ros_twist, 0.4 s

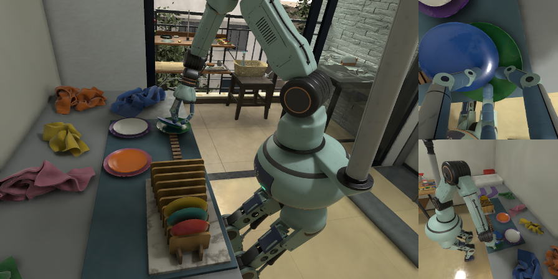R 300 -315 36, 26 21 -94, -73 -59 -33, 24, tips 0 -20 147, 18 10 147, -17 9 146. Base. Camera 439 627 548, -24 -81 -53, -97 23 9

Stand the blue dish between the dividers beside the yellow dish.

twist: {linear: {x: 0.015, y: 0.013, z: 0.006}, angular: {x: 0.00, y: 0.00, z: 0.00}}
gripper: {position: 0.024}
thumb: {thumb_x: 0.000, thumb_y: 0.000, thumb_z: 0.000}
index: {index_x: 0.000, index_y: 0.000, index_z: 0.000}
middle: {middle_x: 0.000, middle_y: 0.000, middle_z: 0.000}
cmd_vel: {linear: {x: 0.000, y: 0.000}, angular: {z: 0.000}}
